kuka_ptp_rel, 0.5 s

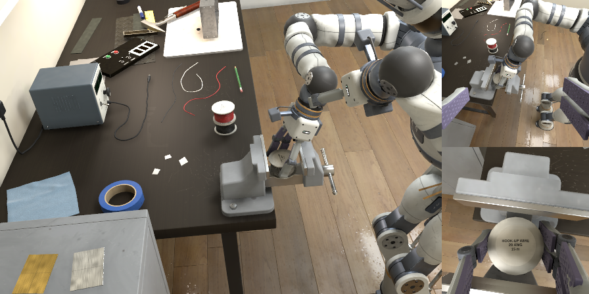R joints 117 9 91 105 -109 -90 -91, 425 46 841, 42 6 -91, 13 -99 0, 65. L joints 150 72 99 98 147 92 -29, 321 223 1137, 12 -77 -63, -98 -17 3, 120. Torso joints 385. Camera 527 970 1639, 3 -78 -62, -99 4 -10

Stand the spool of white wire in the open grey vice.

R: PTP_REL {A1 0.48, A2 0.01, A3 0.30, A4 -0.06, A5 0.54, A6 -0.21, A7 -0.13}
R: GRIP(95.3)
